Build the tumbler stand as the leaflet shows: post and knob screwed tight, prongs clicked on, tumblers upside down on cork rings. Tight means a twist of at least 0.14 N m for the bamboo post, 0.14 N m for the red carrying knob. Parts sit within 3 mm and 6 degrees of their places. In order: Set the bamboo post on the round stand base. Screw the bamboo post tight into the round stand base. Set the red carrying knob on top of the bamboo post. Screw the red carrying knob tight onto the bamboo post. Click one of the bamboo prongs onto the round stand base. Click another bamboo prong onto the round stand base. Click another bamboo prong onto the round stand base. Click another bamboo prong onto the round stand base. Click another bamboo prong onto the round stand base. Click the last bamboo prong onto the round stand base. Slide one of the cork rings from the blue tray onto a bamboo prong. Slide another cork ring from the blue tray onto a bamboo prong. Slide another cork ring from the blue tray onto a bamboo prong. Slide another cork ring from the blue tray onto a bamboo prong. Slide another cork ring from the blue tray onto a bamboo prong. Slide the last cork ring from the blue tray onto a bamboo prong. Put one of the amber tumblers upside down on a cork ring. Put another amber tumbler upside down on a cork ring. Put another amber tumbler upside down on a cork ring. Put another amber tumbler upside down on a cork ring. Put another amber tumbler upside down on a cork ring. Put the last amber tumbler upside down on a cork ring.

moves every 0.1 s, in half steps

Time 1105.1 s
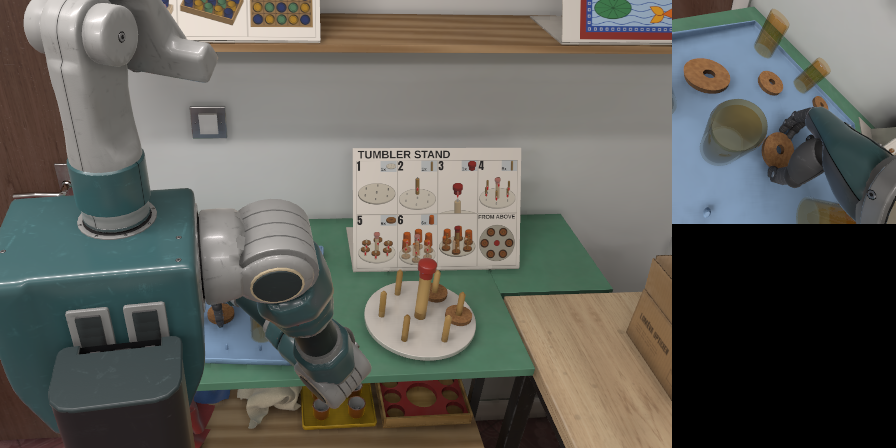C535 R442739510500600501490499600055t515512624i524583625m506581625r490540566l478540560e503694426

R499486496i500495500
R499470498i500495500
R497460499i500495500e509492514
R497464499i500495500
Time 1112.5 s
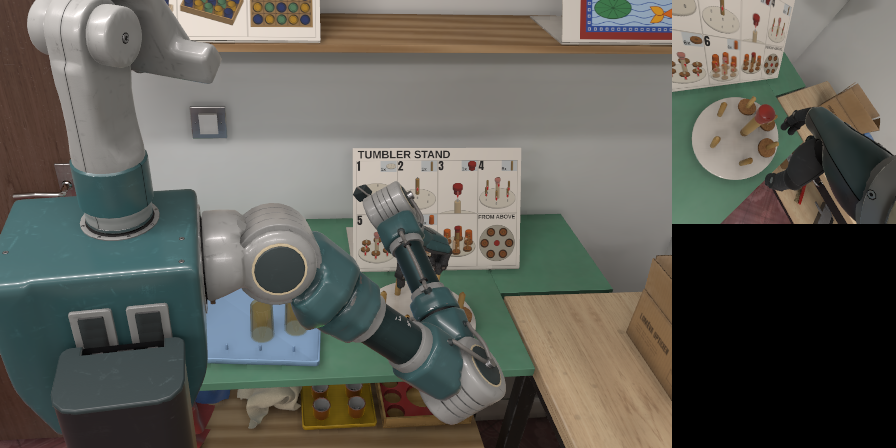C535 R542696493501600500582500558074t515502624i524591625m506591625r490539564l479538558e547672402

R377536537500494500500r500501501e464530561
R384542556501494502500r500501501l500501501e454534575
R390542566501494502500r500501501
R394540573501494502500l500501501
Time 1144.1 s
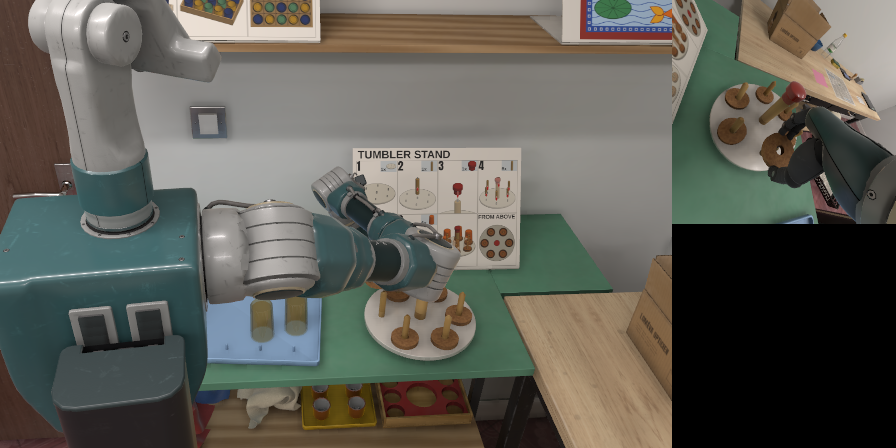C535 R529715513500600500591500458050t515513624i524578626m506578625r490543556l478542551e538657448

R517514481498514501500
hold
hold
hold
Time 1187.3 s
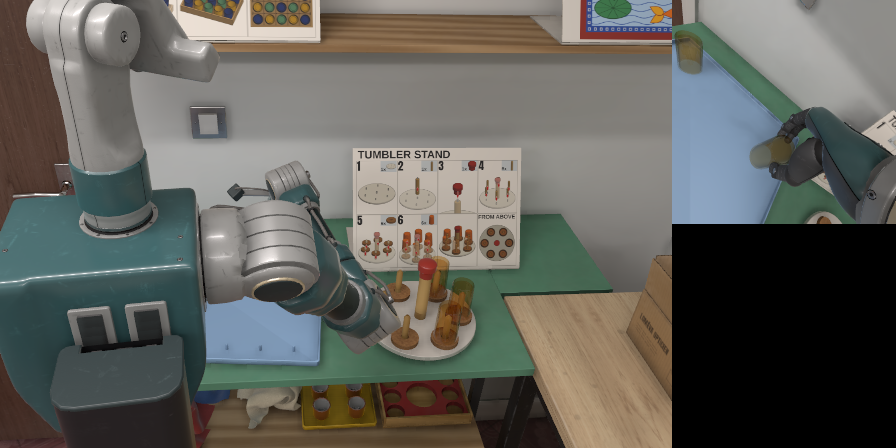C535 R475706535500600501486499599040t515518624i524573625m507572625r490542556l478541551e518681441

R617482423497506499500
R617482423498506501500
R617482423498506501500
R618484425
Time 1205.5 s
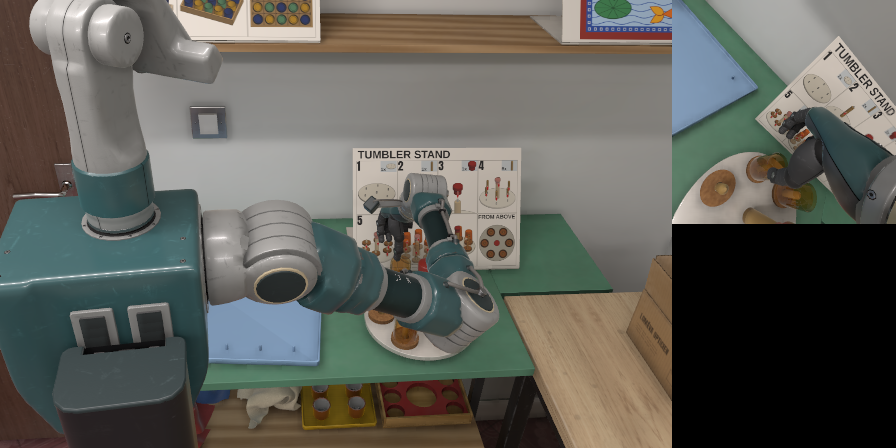C535 R533705533500600500473500596058t515509625i525583625m506583625r490542559l478541553e548663427

R373484524499498498500t500499500m500503500
R361500526r500501503l500500503
R361504526r500500502l500500502
R362506523r500500502l500500502
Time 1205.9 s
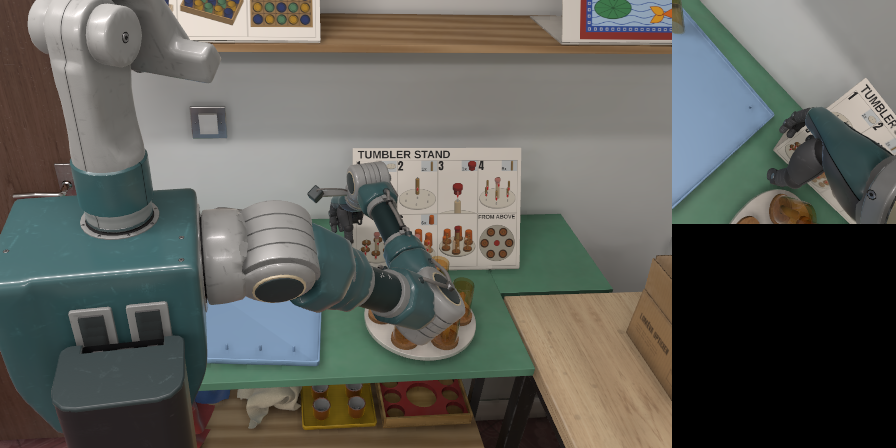C535 R505705538501600499472501596060t515509625i524584625m506585625r490541564l478540558e538668436

R362506523r500499503l501499502
R362504523r500500501
R363506525r500499501
R363506525502498499500
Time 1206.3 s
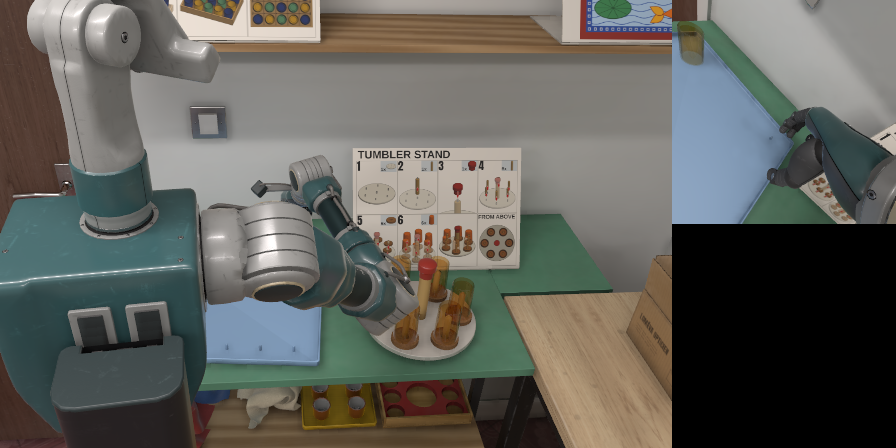C535 R476707544500600499472501596060t515509625i524584625m506585625r490540566l479539559e522674447

R363506525
R363506525
R363506525
R362506523
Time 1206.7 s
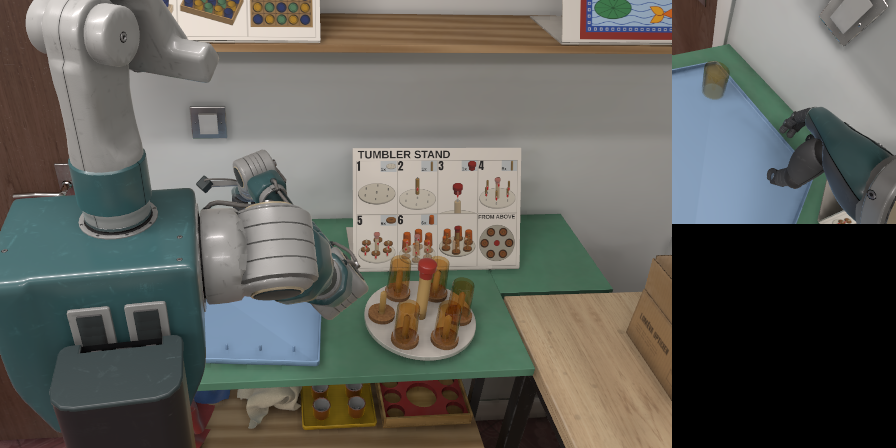C535 R448708550500600499471501596060t515509625i524584625m506585625r490540566l479539559e502676457

R362504523
R362504523
R363506525
R364508524
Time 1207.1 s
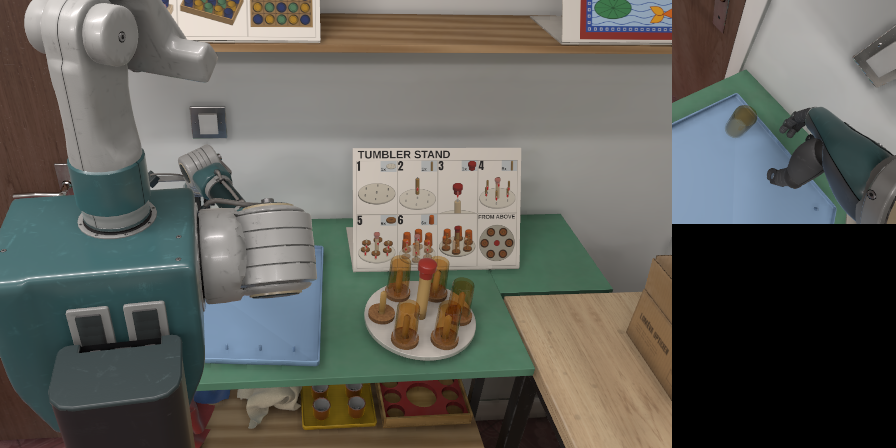C535 R419710555500600499471501596060t515509625i524584625m506585625r490540566l479539559e479670464

R372510522502498499500
R402518516e411432523
R439524509e440442517
R479516505503502501500
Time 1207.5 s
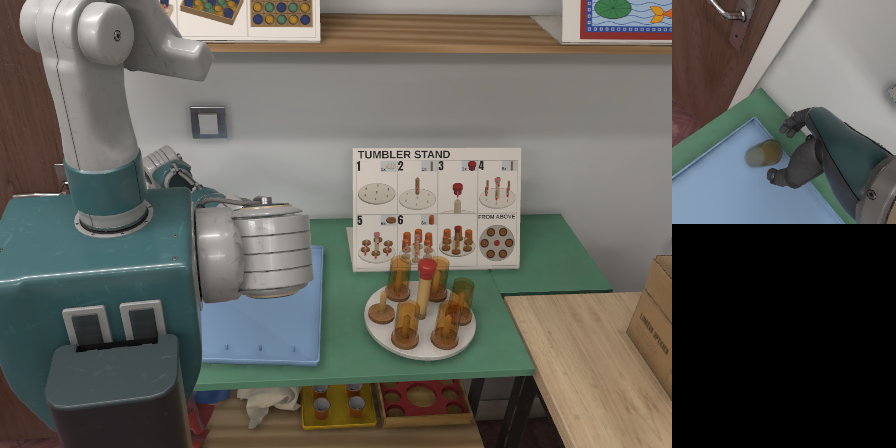C535 R401714559501600499470501595060t515509625i524584625m506585625r490540566l479539559e460658469

R496506499
hold
hold
hold
hold
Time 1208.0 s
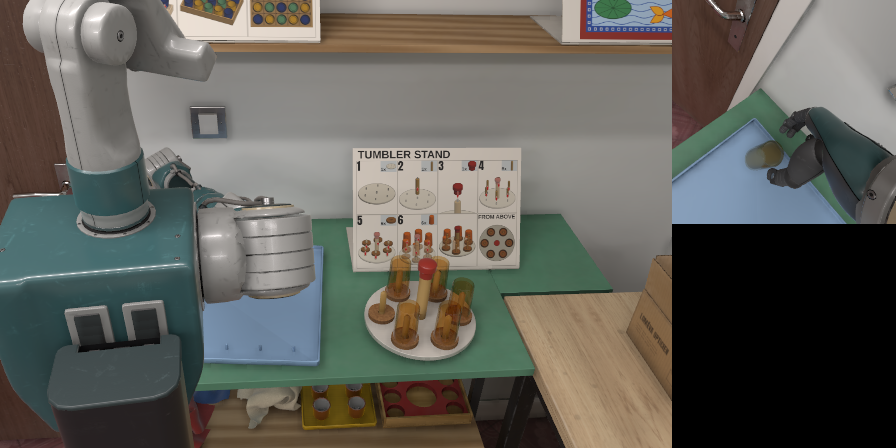C535 R401714559500600500470500596060t515509625i524584625m506585625r490540566l479539559e459657469

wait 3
R500498494
hold
R501500496
hold
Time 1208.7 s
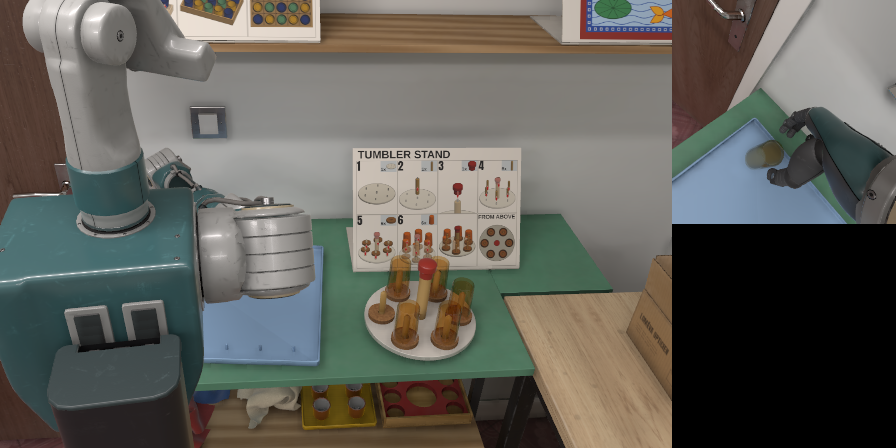C535 R401714559500600500470500596060t515509625i524584625m506585625r490540566l479539559e459658469

R499502496
R500520494
R502540493e488490502
R502544493e484484503
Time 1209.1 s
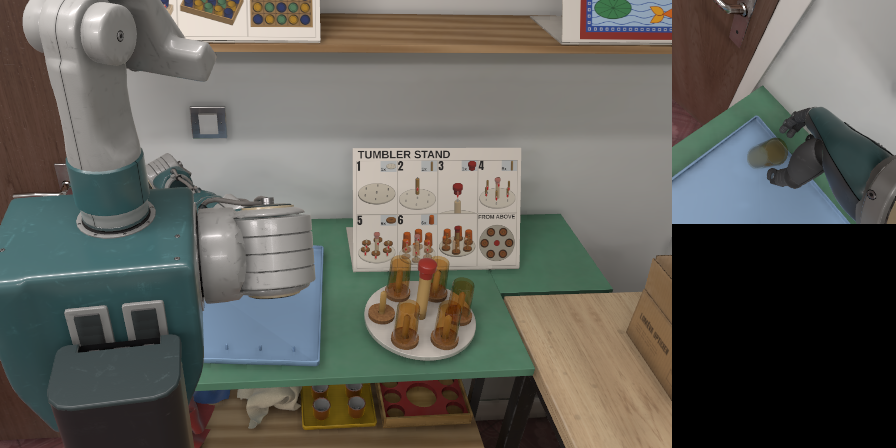C535 R401719558500600499470501595060t515509625i524584625m506585625r490540566l479539559e458658469

R502528499
R499512498
hold
hold
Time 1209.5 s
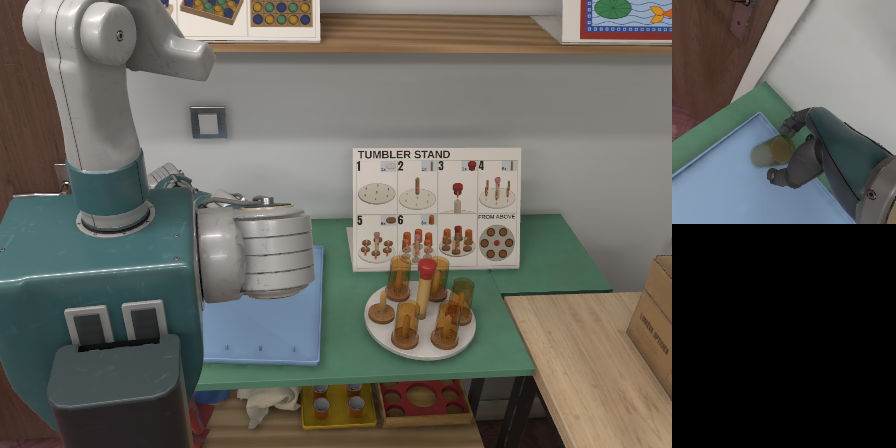C535 R401723559500600500470500595060t515509625i524584625m506585625r490540566l479539559e456656469

hold
hold
R500500494t500505500i500495500m500495500
hold
Ri500495500m500495500
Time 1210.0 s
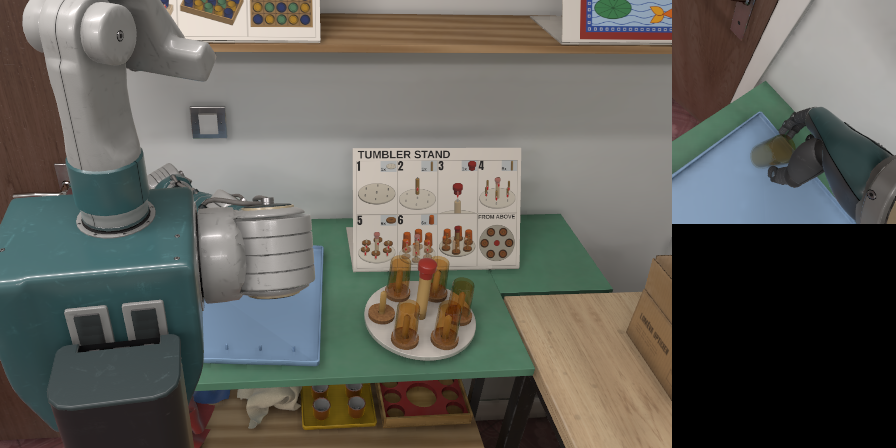C535 R401724559500600500470500595052t515513625i524580625m506580625r490540566l479539559e456656469

R498498494t500504500i500495500m500495500
Rt500504500i500495500m500495500
Rt500504500i500495500m500495500
Rt500504500i500495500m500495500
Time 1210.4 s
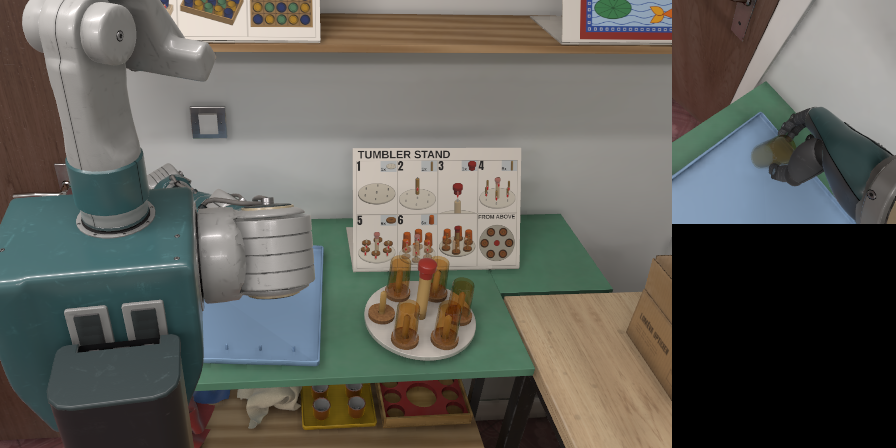C535 R401724559500600500470500595043t515517625i524574626m506575625r490540566l479539559e455656469

Rt500501500i500498500m500495500
Rt500503500m500499500
R502496495t501510498i500496499m500497498r500501498l500500499
R502490495t501516497i499493499m500495498r500500497l501500497
R500480494t501517497m500493498e515494507
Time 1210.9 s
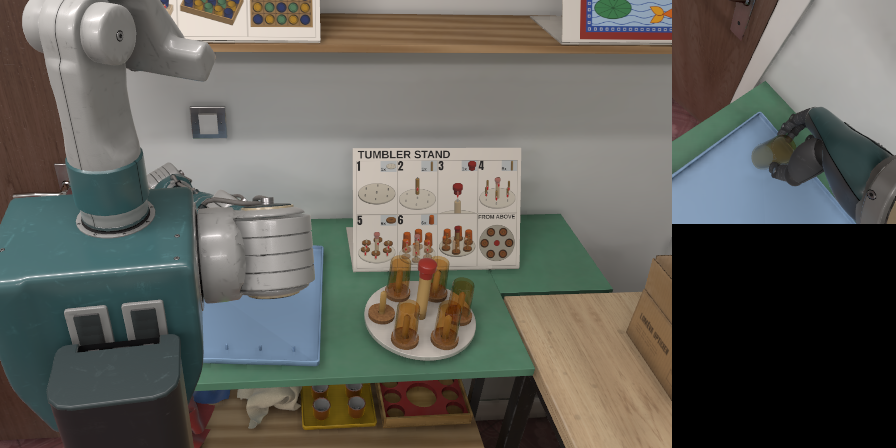C535 R401723559500600500470500596040t515519624i524573626m506574625r490540564l479539557e456656469

R498466494t501516497i499491498m500491498r500500497l501501497e524490513
R501458496r500500497l501500497e524488515
R501462496e517488511
R501470496t501516497r500500497l500500498
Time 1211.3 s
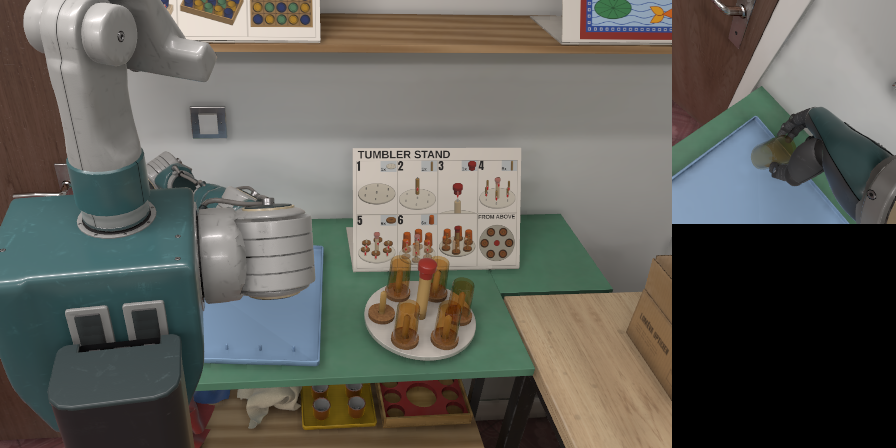C535 R401716559500600500470500595039t515518624i524573625m506573625r490540561l479539554e462655472

R499482496
Rr500501497l500501498
hold
hold
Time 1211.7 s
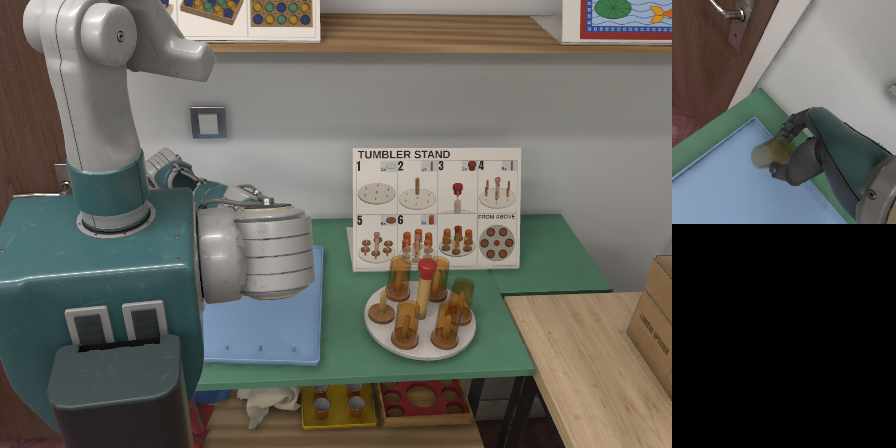C535 R401715559500600500470500595039t515518624i524573625m506573625r490541558l479540552e463655472

R525482487500514500500r500501498l500501499
R555468474502526499500
R593468463502532499500
R615476453500530500500r500502499l500501499
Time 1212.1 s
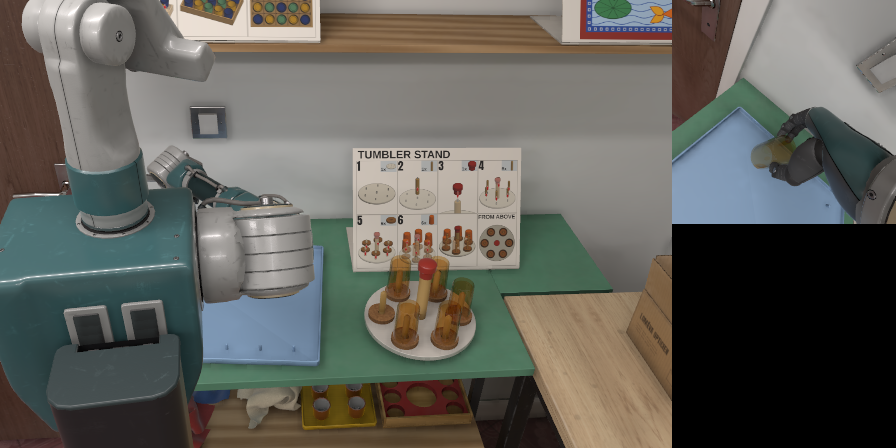C535 R414709554500600501487499599039t515518624i524573625m506573625r490541556l478541551e476660472

R629482450499532498500
R629484450499536498500
R626486449499538498500e601516468
R624486450497538499500e598508465
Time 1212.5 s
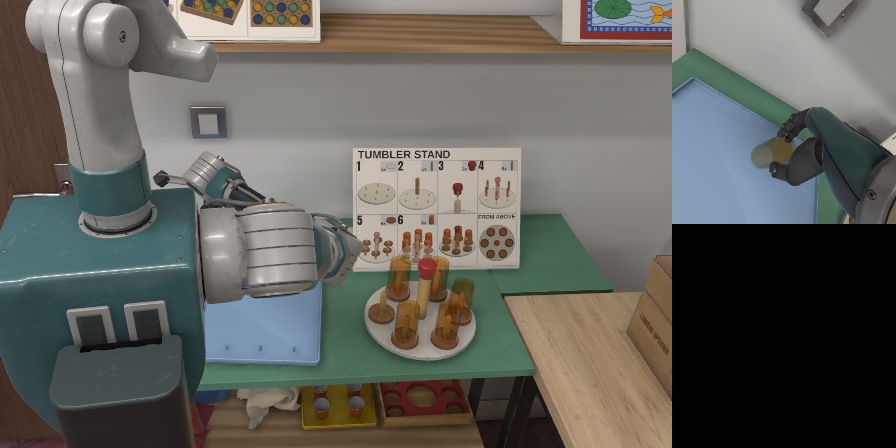C535 R441706544500600501512499599039t515518624i524573625m506573625r490543556l478542551e500666466

R627484451497536499500e593504463
R629484450499536498500e589500458
R628484448499538498500e588496456
R628484448499538498500e583490454
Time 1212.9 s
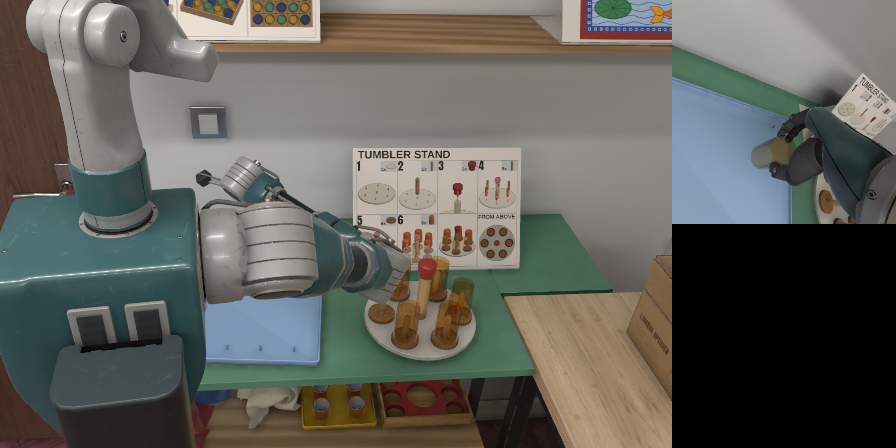C535 R467703534500600500537500593039t515518624i524573625m506573625r490543556l478542551e519666457

R627484451497538499500e582484450
R627484451499536498500e579478449
R629484450499536498500e579474447
R628484448499538498500e576466444
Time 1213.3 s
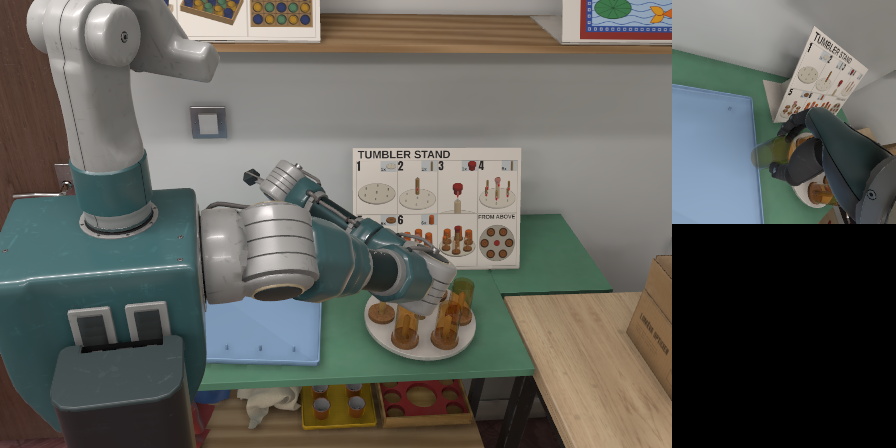C535 R494701524500600500560500580039t515518624i524573625m506573625r490543556l478542551e536662446

R628484448499538498500
R624484450499536498500
R623486452499532498500
R616488455499528498500
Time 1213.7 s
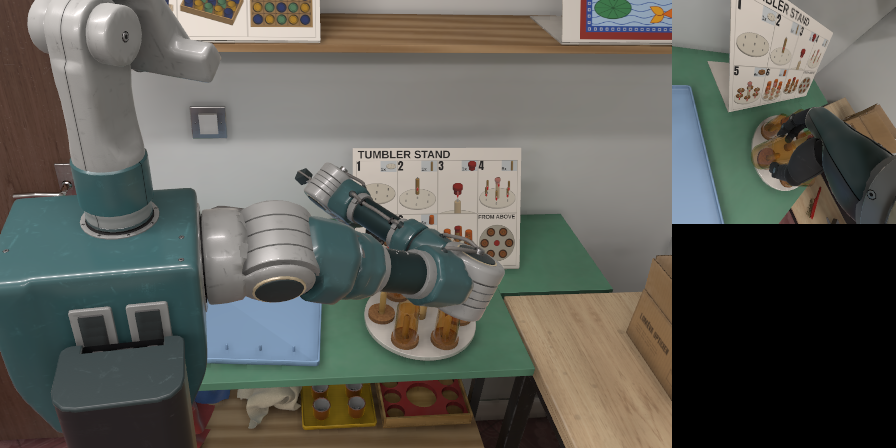C535 R520698515500600500578500563039t515518624i524573625m506573625r490543556l478542551e551653434

R589500464500526500500
R555512476500524500500
R521512488499516498500
R505504496
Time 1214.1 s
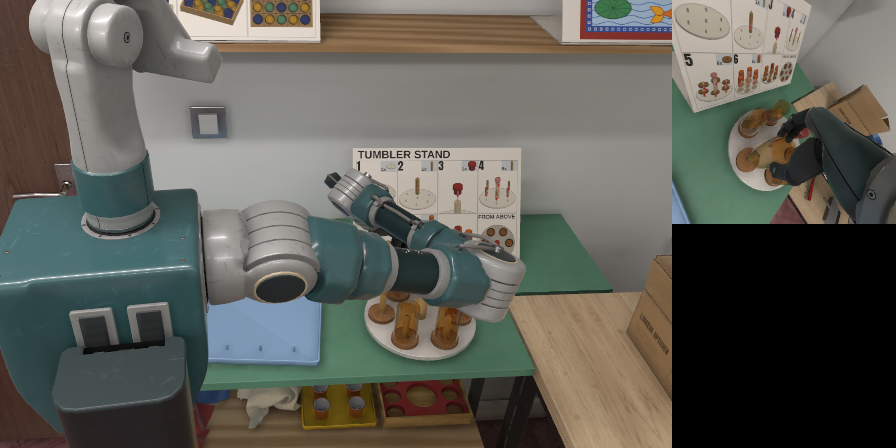C535 R531700511500600500585500552039t515518624i524573625m506573625r490543556l478542551e556648428

hold
hold
hold
hold
hold
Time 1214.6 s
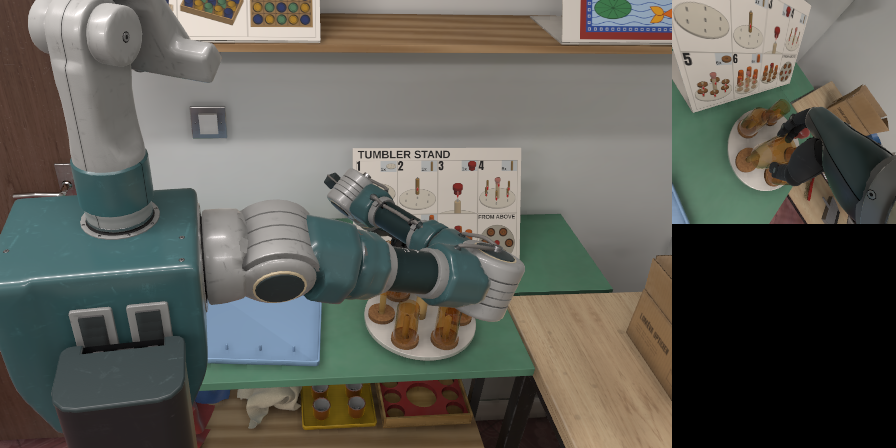C535 R531700511501600500585500552039t515518624i524573625m506573625r490543556l478542551e556648428

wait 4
R496498499
hold
hold
hold
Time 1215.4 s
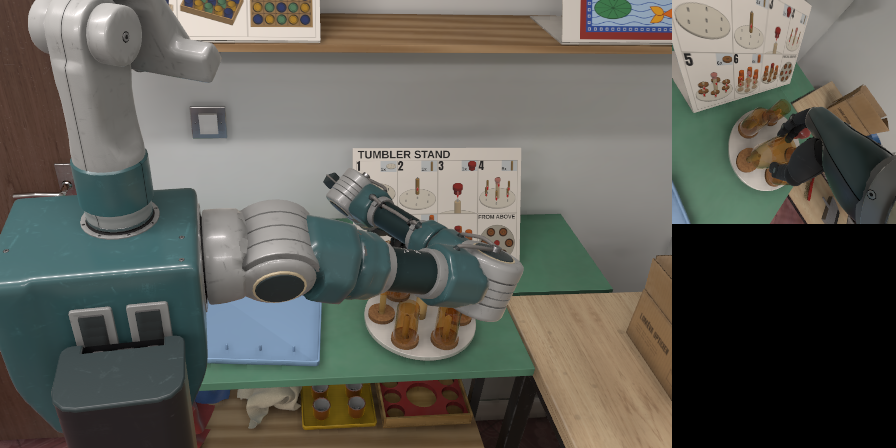C535 R530700511501600500585500552039t515518624i524573625m506573625r490543556l478542551e556648428

R496514501
R493532505
R492550503
R496556499e491518499
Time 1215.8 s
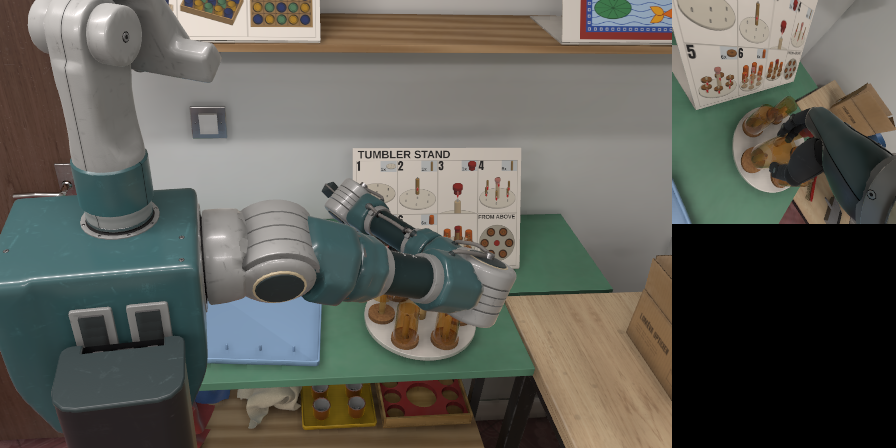C535 R530708512500600499585500552039t515518624i524573625m506573625r490543556l478542551e554652429

R497556497
R499550498
R499538496
R499524496
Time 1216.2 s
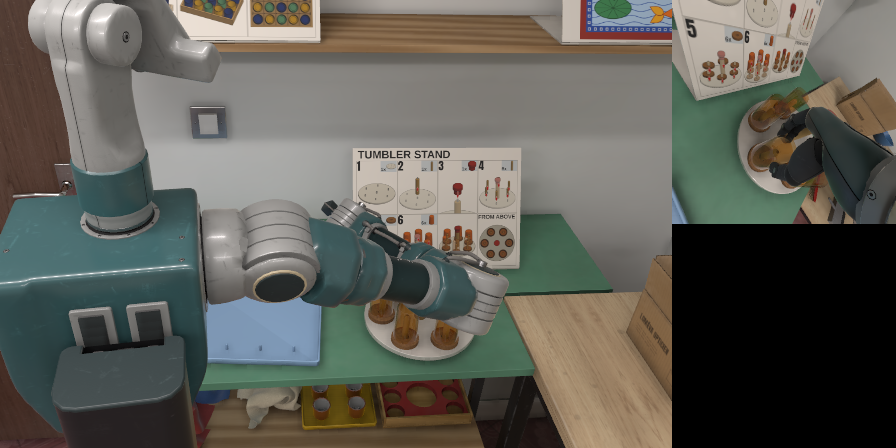C535 R530718512500600499585500552039t515518624i524573625m506573625r490543556l478542551e552656429

hold
R497502497
hold
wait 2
R497494499
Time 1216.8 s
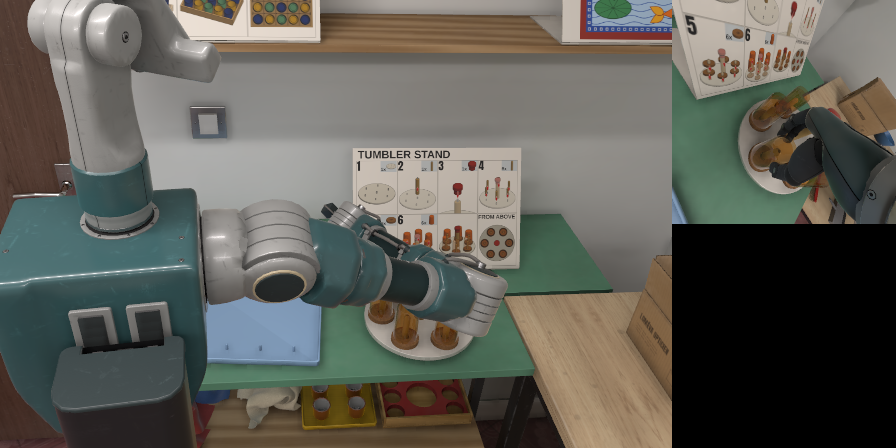C535 R530719512501600500585500552039t515518624i524573625m506573625r490543556l478542551e552656428

R499490498
R501490497
R502494495
R500502494
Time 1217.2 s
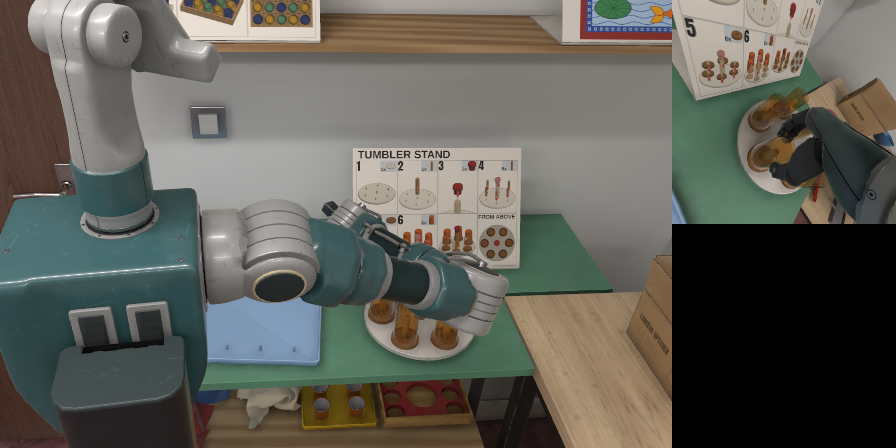C535 R530718512500600500585500552039t515518624i524573625m506573625r490543556l478542551e552655428

R499506496
hold
R499500498
hold
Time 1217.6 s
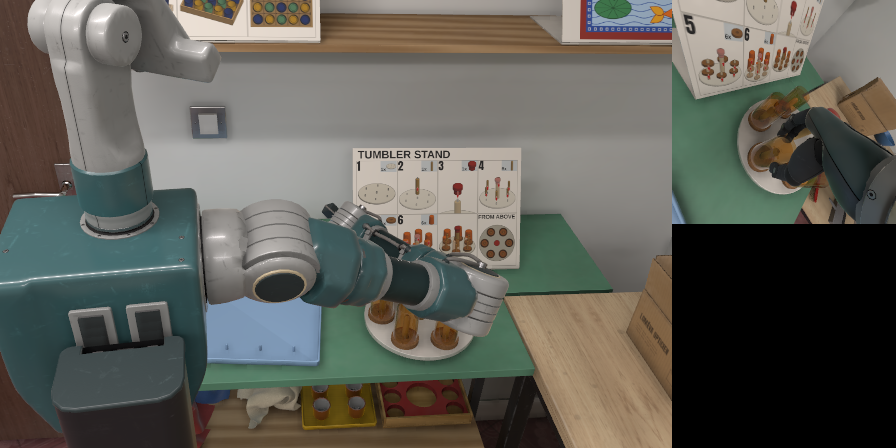C535 R530719512500600500585500552039t515518624i524573625m506573625r490543556l478542551e552656428

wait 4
Rt501508499i499496499m500496499
Rt501500500i500499500m500499500
Rt500499500i500501500m500501500
R497494497t500499500i500502500m500502500
R497476497t500499500i500503500m500503500
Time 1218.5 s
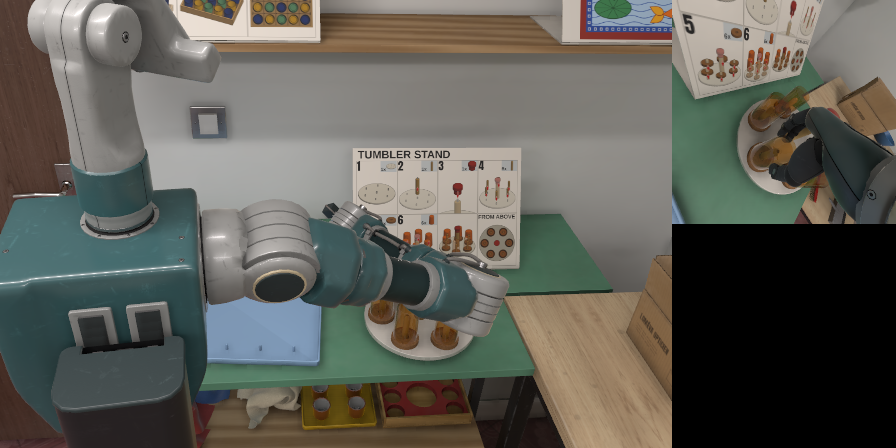C535 R530718512500600499585500552043t515516624i524574625m506575625r490543556l478542551e552656428

R499450496t500498500i500503500m500503500
R499424498t500492500i500508500m500508500r500498504l500499503
R501408497i500509500m500508500r500499504
R515400495r500498507l501498506
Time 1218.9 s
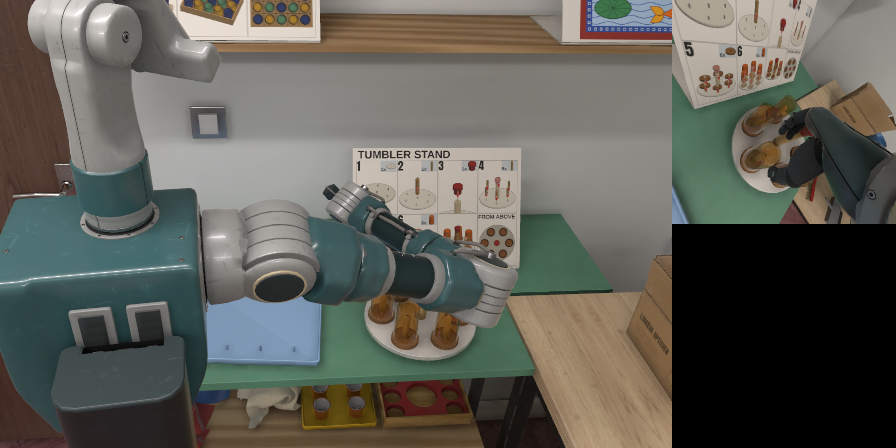C535 R531705512501600500585500552056t515511624i524582625m506582626r490542559l478541553e555650428

R537406489498502501500t500498500l500499503e534428488
R574442482500504500500r499500504
R605484478500506500500r500500502l500500502
R620510473500508500500r500500502
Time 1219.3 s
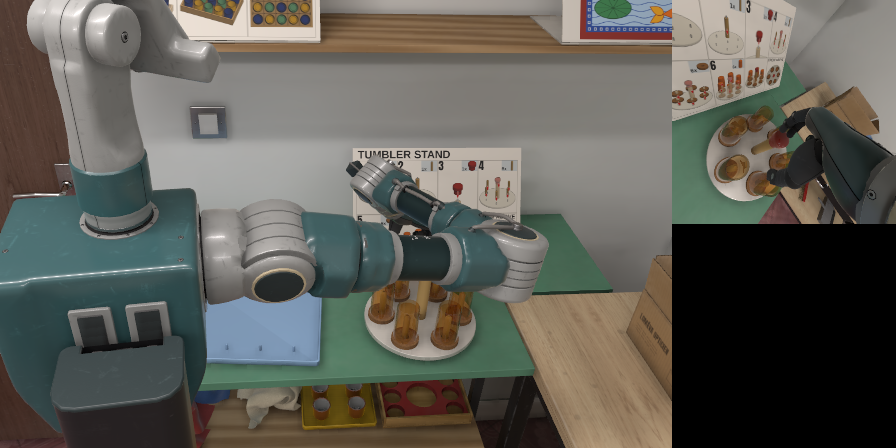C535 R544693509501600499587500550061t515508624i524585625m506585625r490541564l478540556e562633423

R622512474500508500500
R620510474500506500500r500499502l500500502
R620510474500506500500
R620510473502508499500
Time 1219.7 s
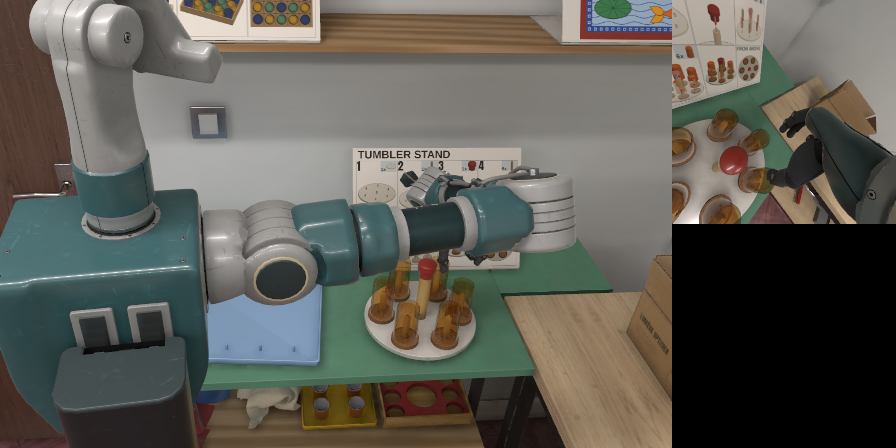C535 R570696504500600499589501546061t515508624i524585625m506585625r490540566l478540559e565610420

R616512474502508499500l501499501
R596514477
R568516482500504500500
R535510490
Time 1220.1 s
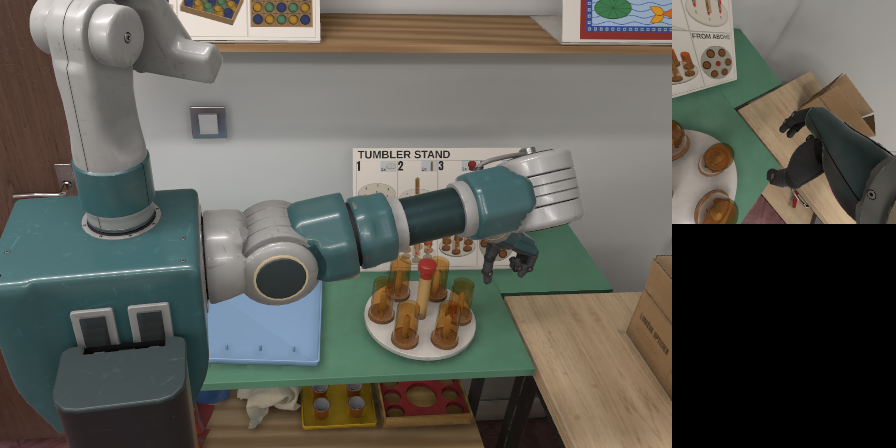C535 R590700500499600500591501542061t515508624i524585625m506585625r490540566l479539560e564604420

hold
R499498496
hold
hold
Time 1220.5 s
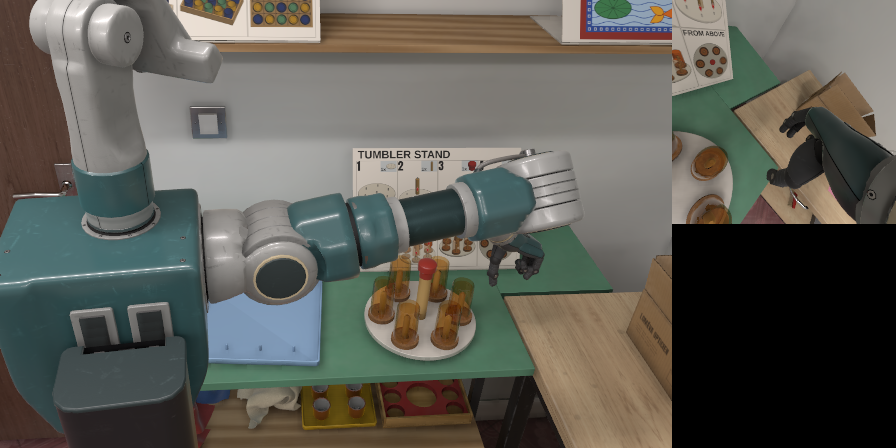C535 R592700500500600500591500542061t515508624i524585625m506585625r490540566l479539560e564605420

hold
hold
hold
hold
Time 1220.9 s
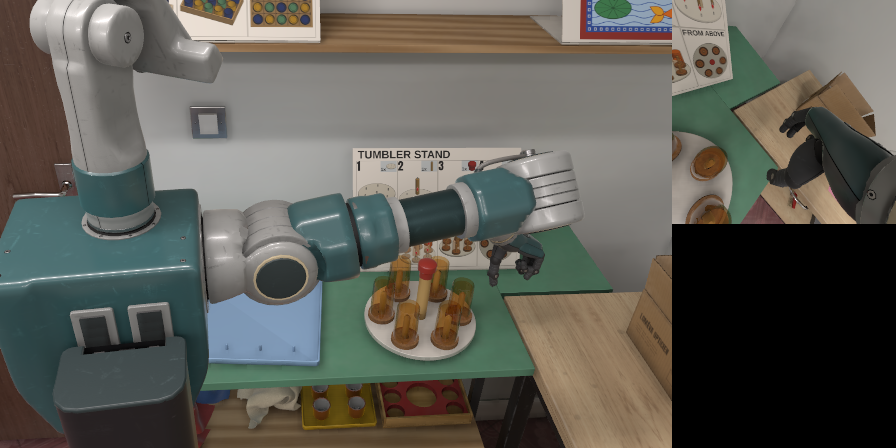C535 R592700500500600500591500542061t515508624i524585625m506585625r490540566l479539560e564605420

hold
R497498497
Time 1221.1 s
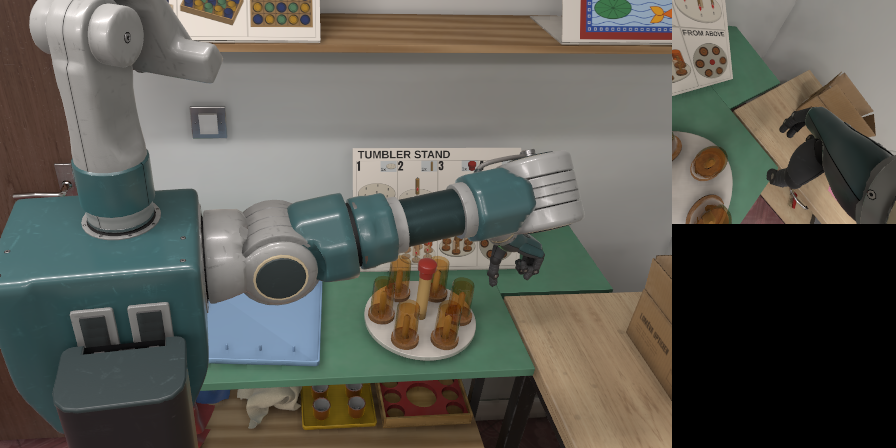C535 R592700500500600500591500542061t515508624i524585625m506585625r490540566l479539560e564605420

done
